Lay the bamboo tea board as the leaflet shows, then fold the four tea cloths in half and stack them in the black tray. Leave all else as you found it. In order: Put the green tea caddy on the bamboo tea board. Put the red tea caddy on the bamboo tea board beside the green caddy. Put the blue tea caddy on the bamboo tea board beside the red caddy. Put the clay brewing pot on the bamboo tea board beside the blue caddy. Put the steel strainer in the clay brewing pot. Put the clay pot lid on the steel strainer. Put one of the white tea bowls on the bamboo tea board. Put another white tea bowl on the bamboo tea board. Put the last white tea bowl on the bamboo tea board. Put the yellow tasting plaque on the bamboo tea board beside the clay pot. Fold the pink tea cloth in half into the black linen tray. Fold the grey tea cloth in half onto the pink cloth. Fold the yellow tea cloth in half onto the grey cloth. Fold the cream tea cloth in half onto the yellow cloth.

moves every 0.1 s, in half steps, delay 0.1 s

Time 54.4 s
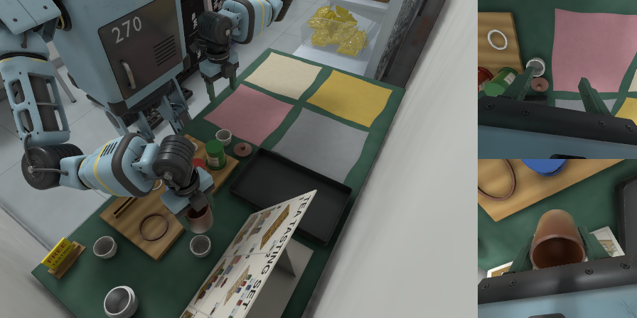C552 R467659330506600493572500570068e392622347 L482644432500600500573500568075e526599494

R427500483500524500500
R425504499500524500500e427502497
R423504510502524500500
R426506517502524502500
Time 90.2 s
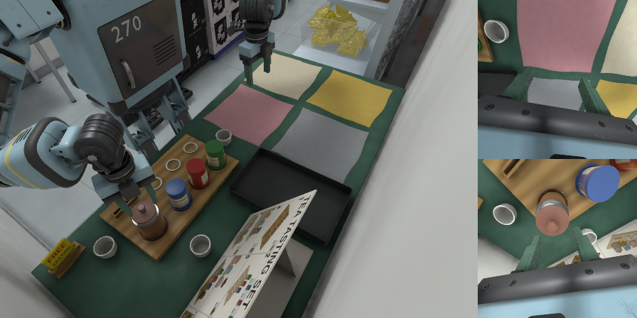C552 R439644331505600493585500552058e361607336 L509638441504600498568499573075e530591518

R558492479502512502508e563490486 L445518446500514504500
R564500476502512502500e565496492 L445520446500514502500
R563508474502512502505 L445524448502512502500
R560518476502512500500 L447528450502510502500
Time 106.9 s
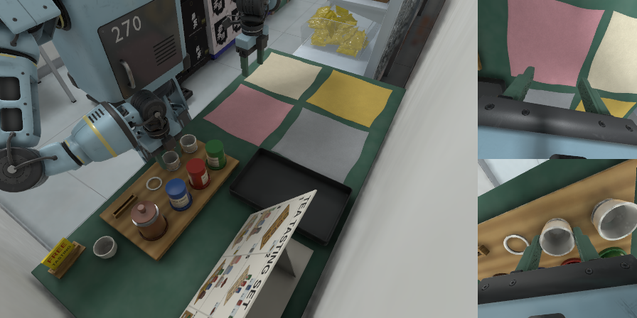C552 R440672386504600496567500574052e377618341 L506639457500600500560500580074e529587530

R500498500
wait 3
R500500500500500500514
hold
hold
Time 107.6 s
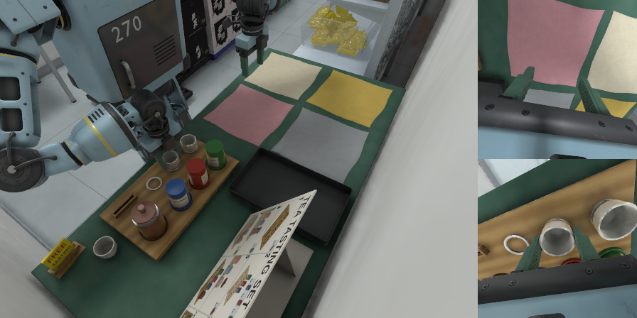C552 R440672386504600496567500574056e377618341 L506639457500600500560500580074e529587530

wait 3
R500498500
R500492500
R500480500
R498468498500502500500
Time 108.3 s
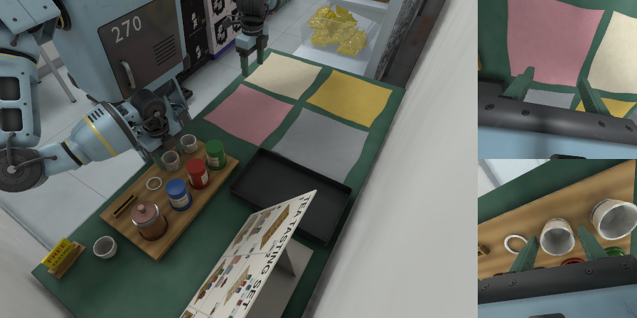C552 R440671386504600496567500574066e378618341 L506639457500600500560500580074e529587530

R495458495500504498504
R491450491498506498500
R489446489498506498503
R486452488498508498500
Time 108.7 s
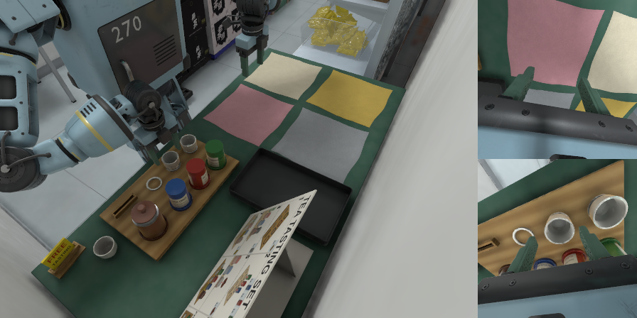C552 R439663385505600496569500573070e377616339 L506639457500600500560500580074e529587530

R487462490498508498500
R491474491
R495484495500504500500
R498494498500502500500
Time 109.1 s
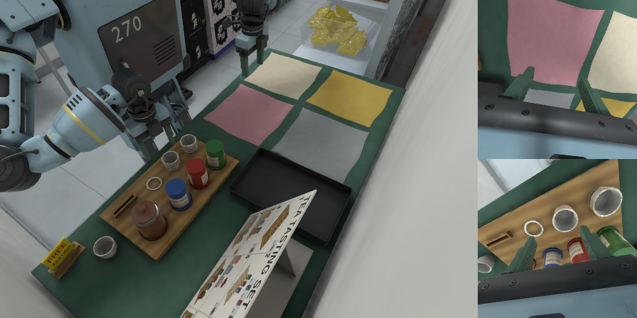C552 R437654383506600494572500569073e376612337 L506639457500600500560500580074e529587530

hold
hold
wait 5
R502500498
R501500496502502500500
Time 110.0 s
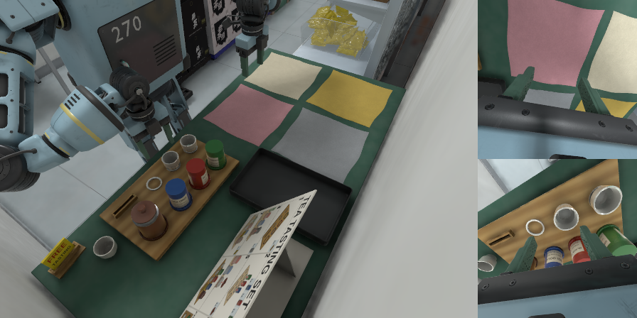C552 R437653383506600494573500569073e376612337 L506639457500600500560500580074e529587530

R501500494502504498500e490504501
R503500492502506498500e485510506
R502498488504506498500e481512508
R504496483503508496500e475510509
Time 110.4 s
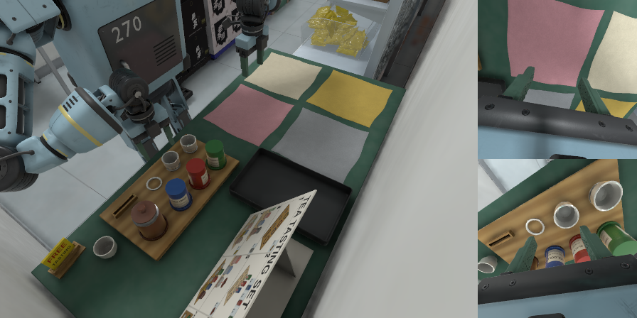C552 R437653381507600495575498566073e374613337 L506639457500600500560500580074e529588530

R501500480505510495500e471514512
R501498474503510496500e468514514
R496500468504512498500e464514515
R493496463503514496500e460512517
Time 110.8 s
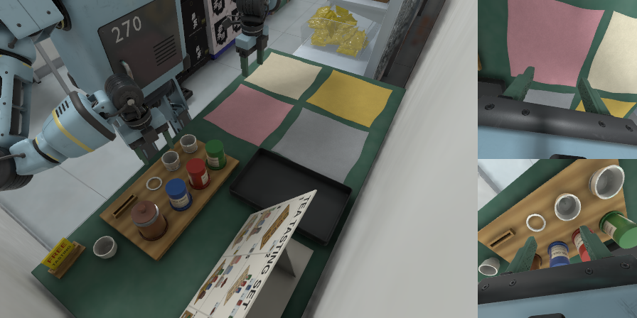C552 R437653376510599498579493561073e368616340 L506639457500600500560500580074e529588530

R489500459503514496500e456512518
R486500453501516496500e456510518
R479500448500516498500e454508520
R475500443498516498500e452504520
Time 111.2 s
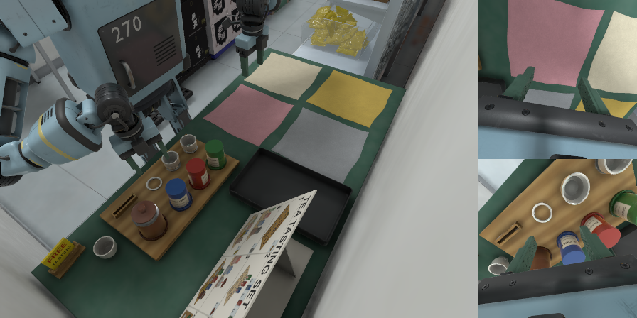C552 R435652367513599499585490551073e359618343 L506639457500600500560500580074e529588530

R468498439496516499500e450500520
R462498438496516500500e450498520
R458498437496516500500e452496520
R456496437494516501500e452494518
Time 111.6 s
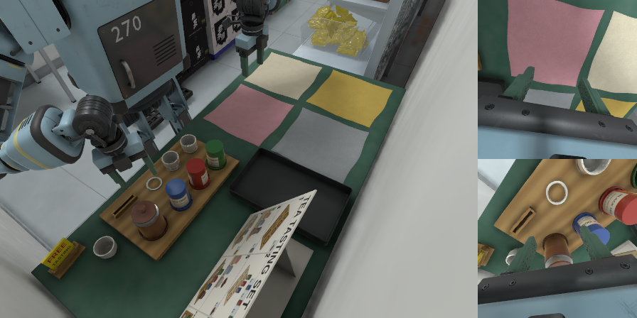C552 R427652354513599495591490541073e348618348 L506639457500600500560500580074e529587530

R452494439492514503500e456490518
R452492439492514503500e458488515
R453492445492512503500e462486515
R452492452493510505500e466488514
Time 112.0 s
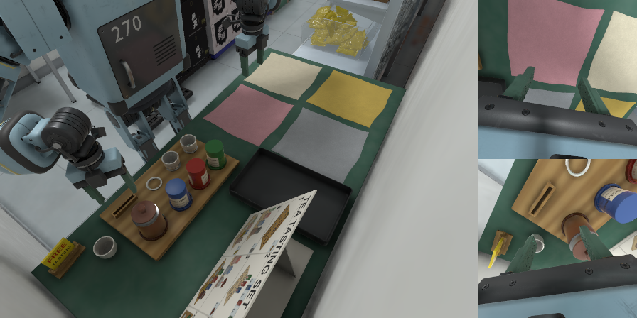C552 R417651341511599490595493532073e338616352 L506639457500600500560500580074e529587530

R456486453490510503500e469484512
R459490459492510503500e471484510
R463490464492508503500e477484507
R468490472495506505500e481490506
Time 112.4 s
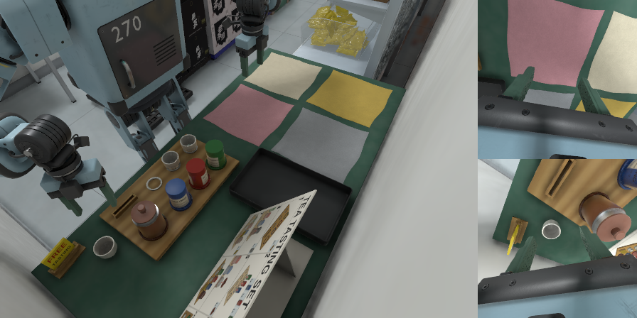C552 R408648332508598483597497525073e331613354 L506639457500600500560500580074e529587530

R475490477494504503500
R482492484496502502500
R489496491
R495498495
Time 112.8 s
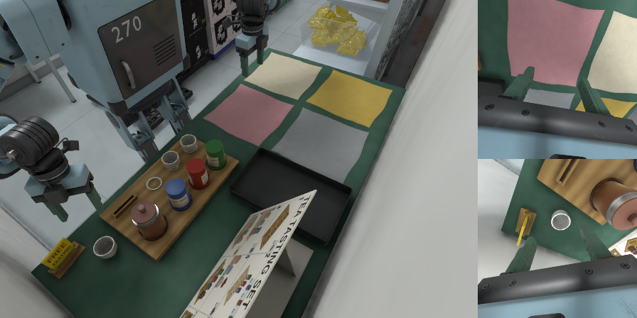C552 R403646327505598480597500523073e327611356 L506639457500600500560500580074e529587530

hold
hold
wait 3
R500496500
hold
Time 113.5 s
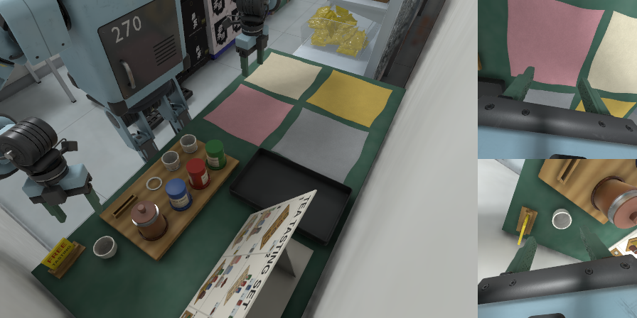C552 R403646327505598480597500523073e327611356 L506639457500600500560500580074e529587530

hold
hold
R502506498
R505514493
R508528487
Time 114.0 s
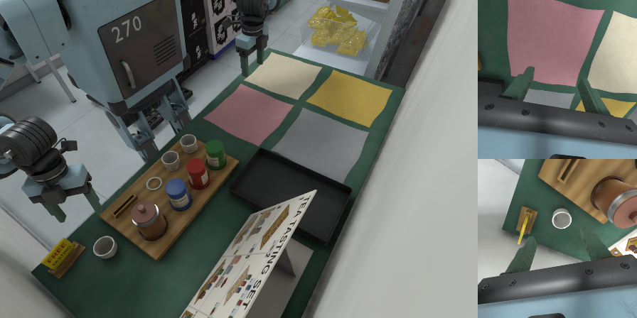C552 R403646327505598480597500523073e327611356 L506639457500600500560500580074e529587530

R510540481
R511552476
R513558474498502500500
R513558476
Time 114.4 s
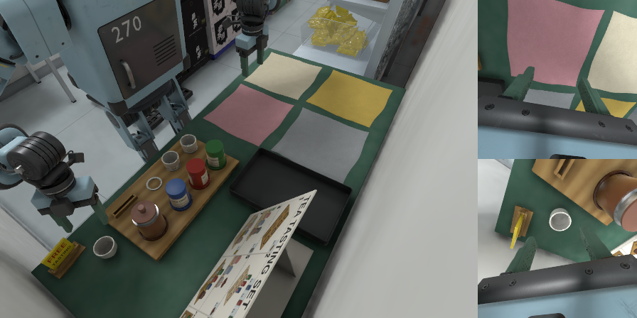C552 R405654323505598480597500523073e329613356 L506639457500600500560500580074e529587530

R511556478
R508550483500500498500
R505546489
R503538494
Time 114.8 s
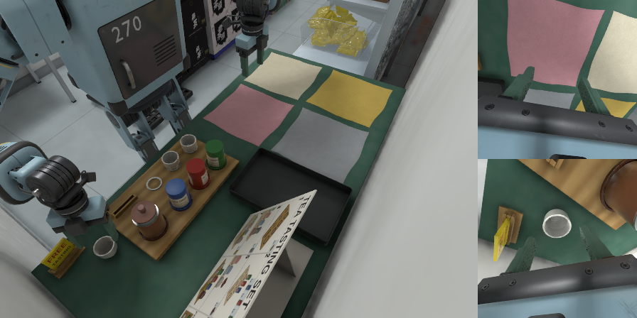C552 R407666318505598479597500522073e332617356 L506639457500600500560500580074e529587530

R503534496
R501526496
R500522498
R500516500
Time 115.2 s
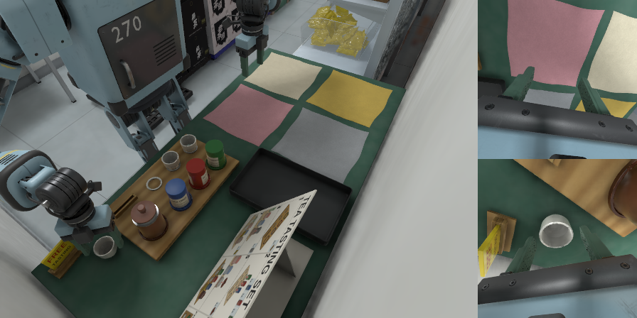C552 R408674317505598479597500522073e334619358 L506639457500600500560500580074e529587530

R500512500
hold
hold
hold
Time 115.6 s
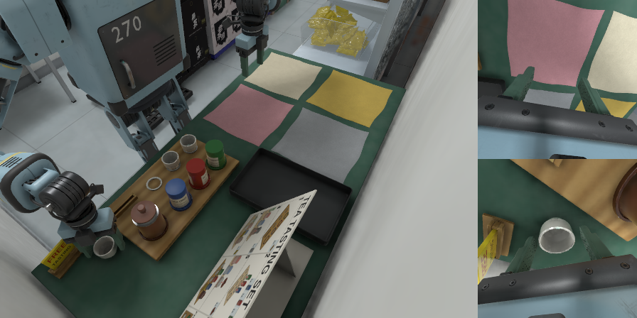C552 R408676317505598479597500522073e334620359 L506639457500600500560500580074e529587530

R500500500500500500496
hold
R500500500500500500496
hold
